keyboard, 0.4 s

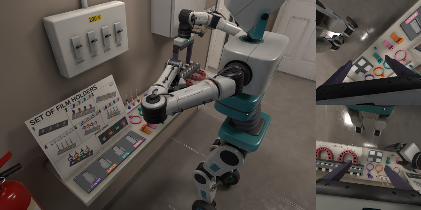R 138 534 998, 0 100 0, -59 0 -81, 128. L 72 692 850, -3 99 13, -95 1 -30, 128. Base. Camera 795, 1 63 78, 100 -2 0

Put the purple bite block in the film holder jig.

L> d1 w2 e1 j1
